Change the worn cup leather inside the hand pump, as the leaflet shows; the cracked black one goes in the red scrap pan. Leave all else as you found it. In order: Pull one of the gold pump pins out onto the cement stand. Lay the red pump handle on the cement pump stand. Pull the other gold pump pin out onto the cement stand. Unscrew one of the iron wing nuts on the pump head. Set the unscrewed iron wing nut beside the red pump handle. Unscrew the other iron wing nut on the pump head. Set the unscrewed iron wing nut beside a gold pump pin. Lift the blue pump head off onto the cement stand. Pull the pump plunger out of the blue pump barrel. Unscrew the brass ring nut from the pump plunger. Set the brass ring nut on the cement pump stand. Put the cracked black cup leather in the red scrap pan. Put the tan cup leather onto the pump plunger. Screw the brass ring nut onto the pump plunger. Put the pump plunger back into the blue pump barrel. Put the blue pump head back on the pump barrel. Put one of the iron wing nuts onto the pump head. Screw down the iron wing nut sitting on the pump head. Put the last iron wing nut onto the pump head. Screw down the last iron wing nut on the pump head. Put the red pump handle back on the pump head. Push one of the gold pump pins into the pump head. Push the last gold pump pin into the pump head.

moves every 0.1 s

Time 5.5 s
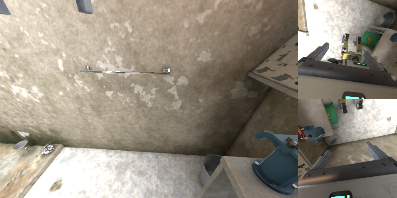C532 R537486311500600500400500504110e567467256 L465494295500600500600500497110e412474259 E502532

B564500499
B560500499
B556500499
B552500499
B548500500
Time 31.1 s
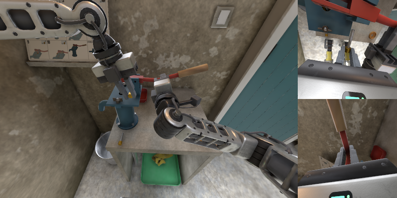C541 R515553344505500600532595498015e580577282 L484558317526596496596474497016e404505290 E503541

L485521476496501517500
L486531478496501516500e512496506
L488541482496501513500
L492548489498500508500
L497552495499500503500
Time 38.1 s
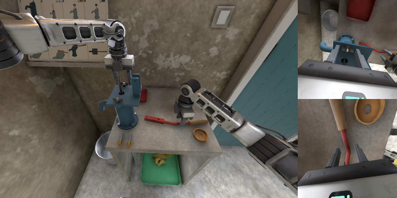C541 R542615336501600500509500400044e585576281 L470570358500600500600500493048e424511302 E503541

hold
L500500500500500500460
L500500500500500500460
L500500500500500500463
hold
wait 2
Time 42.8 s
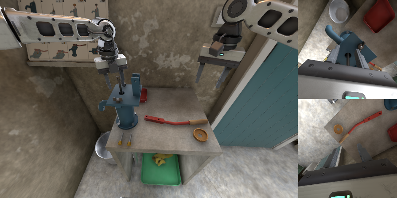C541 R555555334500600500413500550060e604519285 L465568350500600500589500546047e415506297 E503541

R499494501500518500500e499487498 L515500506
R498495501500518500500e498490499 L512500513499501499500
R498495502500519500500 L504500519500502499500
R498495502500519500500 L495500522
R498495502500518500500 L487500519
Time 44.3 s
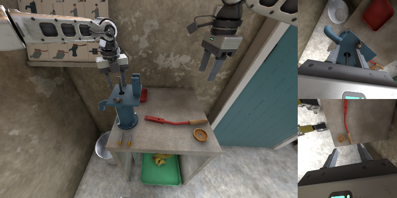C541 R552546337500600500499500600060e600511286 L466568351500600500591500542047e416507298 E503541

R499499501500507500500 L512500513499502500500
R500499501 L505500519
L496500521
L487500519501501499500
L483500513e498500500
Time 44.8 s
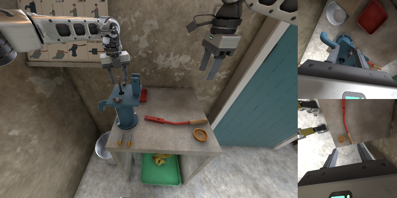C541 R552546337500600500504500600060e599510286 L465568359500600499592500539048e422510301 E503541

L483500503
L485499494501501501500
L488500486500501501500
L495500480
L504500479500501500500
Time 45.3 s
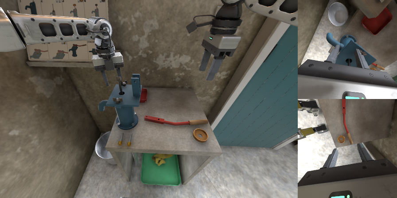C541 R552546337500600500503500600060e599510286 L459568355500600500592500538048e415508298 E503541

L511500481
L516499489
L518499498499501500500
L515500507499502500500
L513500512
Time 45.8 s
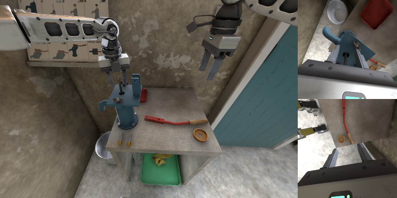C541 R552546337500600500503500600060e599510286 L467568352500600499593501536047e418507299 E503541

L509500510
L506501505
L506500503
L508500504
L504502508
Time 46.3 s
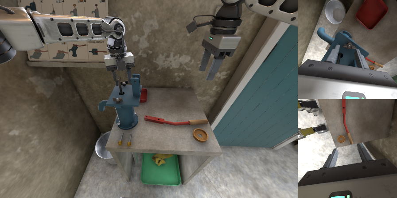C541 R552546337500600500503500600060e599510286 L471568355500600499593500536048e423508301 E503541

L499504510
L497503507
hold
hold
L500499500501500500460
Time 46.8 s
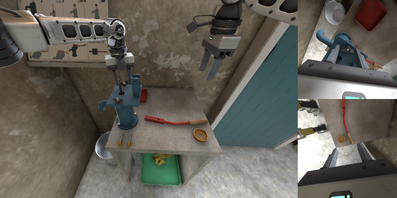C541 R552546337500600500503500600060e599510286 L470569358500600499593500536048e425510302 E503541

L500499500501500500460
L500500500500500500463
hold
L500500500
L500498500
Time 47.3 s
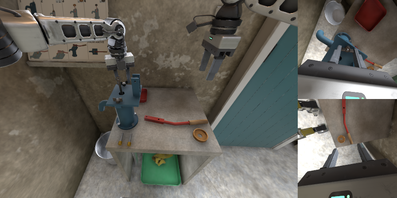C541 R552546337500600500503500600060e599510286 L470569358500600500593500536037e424510302 E503541

L500496500
hold
hold
hold
L500484500
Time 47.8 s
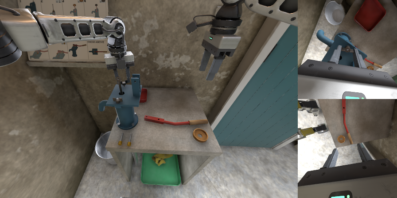C541 R552546337500600500503500600060e599510286 L470567358500600500593500536037e425509302 E503541

L500468500
L501456499e508480495
L505453496e511478494
L520465486e511482495
L535483475e511486496
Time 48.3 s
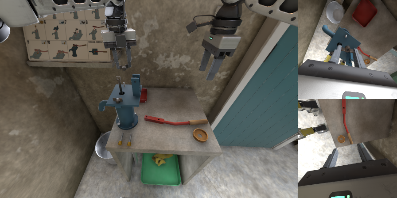C541 R552546337500600500503500600060e599511286 L476547353500600500593500536037e429500300 E503541

L541494469
L543499468
L543500468
L544501468
L543506469
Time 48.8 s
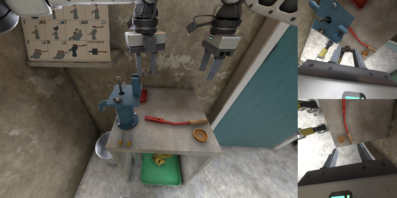C541 R552546337500600500503500600060e599510286 L500546336500600500593500536037e437495299 E503541

L540514471e523497500
L530529478
L519542486
L508551494
R500500500 L502554499
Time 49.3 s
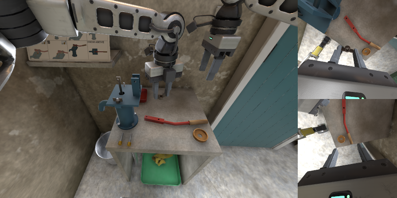C541 R552546337500600500503500600060e599510286 L512567327500600500593500536037e445500301 E503541

L500554500e503521509
L500553500
L500553500
L500554500
L500553500
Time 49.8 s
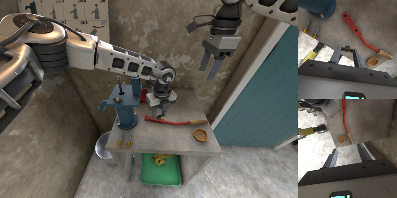C541 R552546337500600500503500600060e599510286 L512594327500600499593500536037e448514306 E503541

L500552500
L499547500
L499540500e510522502
L500529500
L500518501
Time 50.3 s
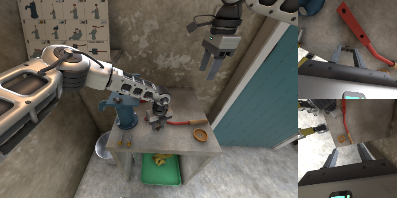C541 R552546337500600500503500600060e599510286 L512619327500600500593500536037e452527308 E503541

L500509500
hold
hold
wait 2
L500500500500500500511
hold
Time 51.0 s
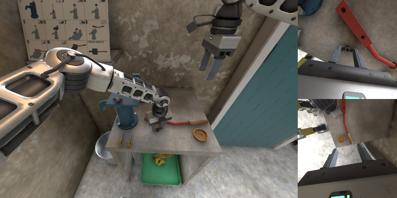C541 R552546337500600500503500600060e599510286 L512620327500600500593500536037e453529308 E503541

hold
hold
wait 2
L500489500
L500477500
L500464500
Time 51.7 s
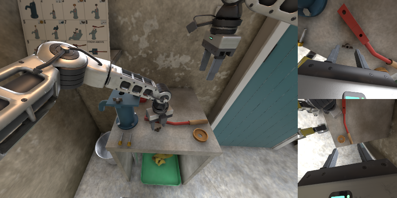C541 R552546337500600500503500600060e599510286 L512613327500600500593500536048e452525308 E503541

L500456500
L500452500
L500451500
L500450500e494471493
L500450500
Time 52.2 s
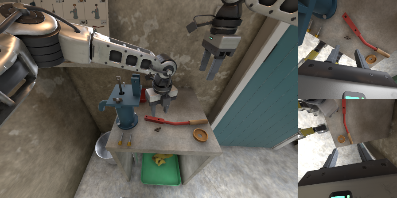C541 R552546337500600500503500600060e599510286 L512586327500600500593500536048e447511305 E503541

L500451500
L499452500
L492455500500503500500
L482461501500507500500
L467477501500511500500
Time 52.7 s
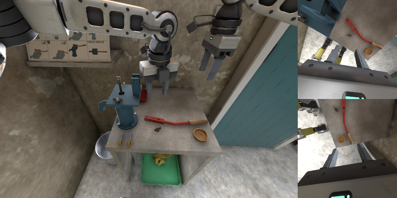C541 R552546337500600500503500600060e599510286 L506562327500600500596500529048e441499301 E503541

L456493500499515500500e460496493
L451500500499517500500
L451501501500517500500
L451502502500514501500
L453505502500509501500
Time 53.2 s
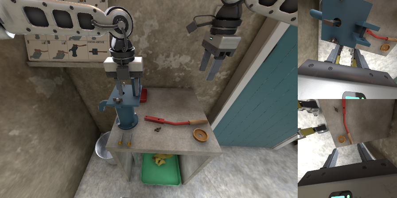C541 R552546337500600500503500600060e599511286 L479562328500600500600500500048e417501296 E503541

L461512503e470508488
L471517504e480508492
L485517503e490507497
L496515501
L501508500500499500500
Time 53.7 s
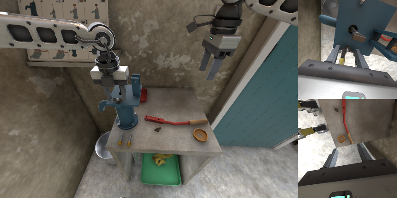C541 R552546337500600500503500600060e599510286 L469569329500600500600500499048e407505292 E503541

hold
L500500500
L500500500500500500460
L500500500500500500460
L500500500500500500461
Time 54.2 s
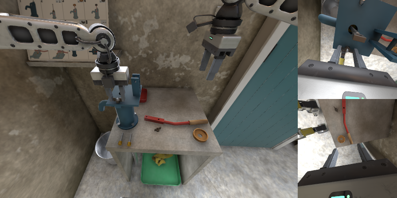C541 R552546337500600500503500600060e599510286 L469570329500600500600500500037e407505293 E503541

hold
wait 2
L500500500500483500500
L500500500500466500500
L500500500500460500500
L500500500500462500500e503492498
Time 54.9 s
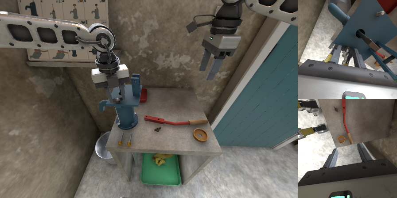C541 R552546337500600500503500600060e599510286 L469570329500600500589500546037e408504292 E503541

L500500500500476500500
hold
hold
hold
L500500500500500500511
hold
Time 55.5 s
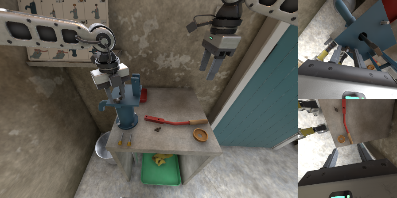C541 R552546337500600500503500600060e599510286 L469570329500600500581500558039e408502292 E503541

hold
hold
L502499497500502500500
L505497491500504500500
L503497488500505500500
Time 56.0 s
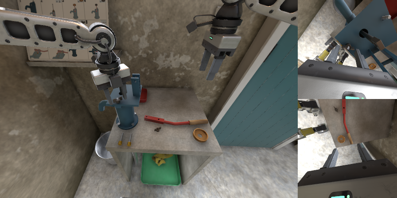C541 R552546337500600500503500600060e599510286 L470569326500600500584500555048e408502292 E503541

L494498489
L488499497
L489500510
L489500517
L484500516500501501500
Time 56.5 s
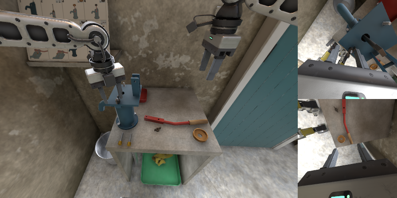C541 R552546337500600500503500600060e599510286 L464569329500600500585500553048e405503290 E503541

L482500508
L483500498500501500500
L488500490
L493501483
L501500480500501500500e495495493
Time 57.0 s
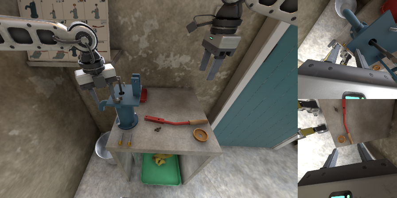C541 R552546337500600500503500600060e599510286 L458569326500600500585500552048e399505286 E503541

L510500480
L516499485499501500500
L518499493499502500500
L516500502
L513500511
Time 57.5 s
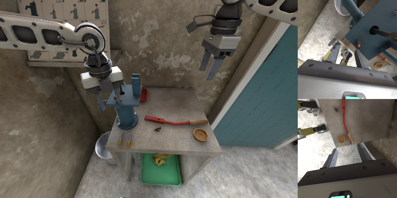C541 R552546337500600500503500600060e599510286 L466569321500600499587501550047e403502288 E503541

L507500517500501499500
L499500521
L491500520501501500500
L485500517501501500500
L482500508500501500500
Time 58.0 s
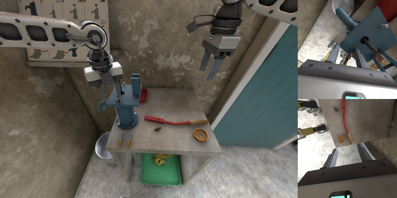C541 R552546337500600500503500600060e599510286 L463569330501600500588500548048e404504290 E503541

L483500498
L487500490500501501500
L493500483e490496490
L501500480
L509499480500501500500
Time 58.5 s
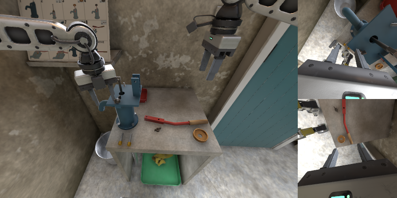C541 R552546337500600500503500600060e599510286 L459569324500600500588500547048e399504285 E503541

L514500484
L517500492500502500500
L517500502
L513499511
L507499517
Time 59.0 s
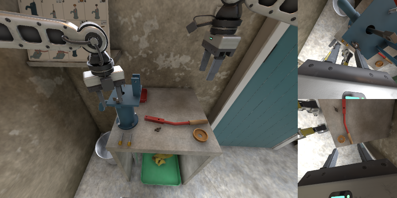C541 R552546337500600500503500600060e599510286 L466569323500600500589500546047e404503289 E503541

L500500521500501500500
L492500521500502500500
L485500517
L482500508
L483500498501500500500e488499490
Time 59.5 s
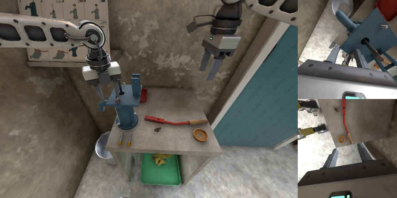C541 R552546337500600500503500600060e599510286 L461568330500600500590500544048e403505290 E503541

L487500490501501500500
L492500483
L500500480499501501500
L508500480
L514500484499502500500
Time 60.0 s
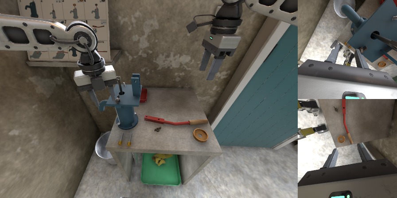C541 R552546337500600500503500600060e599510286 L460568322500600500591500542048e399504285 E503541

L518499492
L517499502
L513500511500501500500
L507500517
L499500521500501499500
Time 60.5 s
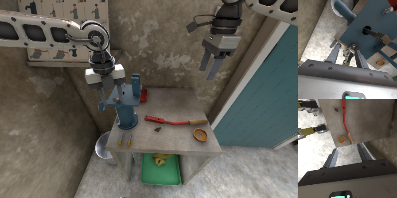C541 R552546337500600500503500600060e599510286 L466568325500600499592501540047e404503290 E503541

L492500521
L485500518501501500500e497500498
L483500508
L484499498
L487500490500501500500
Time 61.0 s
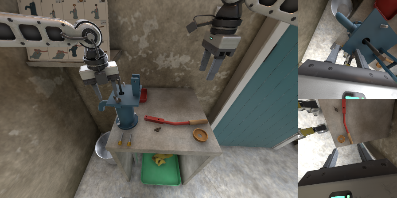C541 R552546337500600500503500600060e599510286 L459568330500600500592500539048e402504288 E503541

L492500483
L500500479500501501500
L508499480
L514500484499502500500
L517500492
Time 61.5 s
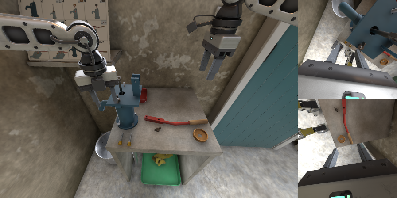C541 R552546337500600500503500600060e599510286 L461568322500600500593500537048e399504286 E503541

L516500502
L514500511500501500500
L510500513
L507500508
L506500504
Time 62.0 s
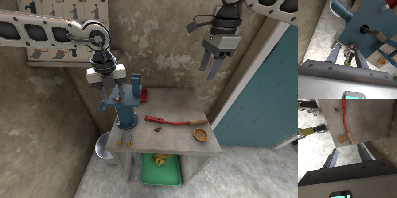C541 R552546337500600500503500600060e599510286 L467568325500600500593500536048e405503290 E503541

L508500503
L506501506e508497504
L500502510
L497502509
L498502504
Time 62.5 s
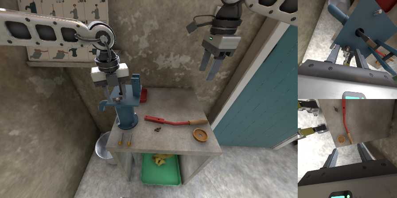C541 R552546337500600500503500600060e599510286 L469569329500600500593500536048e408503292 E503541

hold
L500500500500500500460
L500500500500500500460
L500500500500500500460
L500500500500500500490
L500500500500500500490
L500498500500500500490
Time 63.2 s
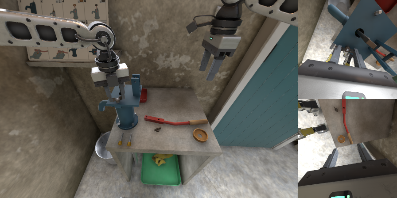C541 R552546337500600500503500600060e599510286 L469569329500600500593500536037e408503292 E503541

L500496500
hold
hold
hold
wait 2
L500490500
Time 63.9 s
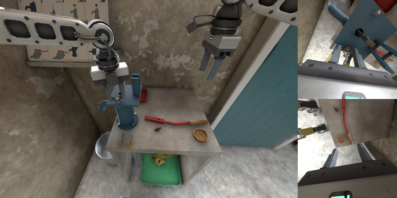C541 R552546337500600500503500600060e599510286 L469568329500600500593500536037e408503292 E503541

L502482498
L514483488
L526489478
L533496472e519488504
R498500500 L536503469e522489505
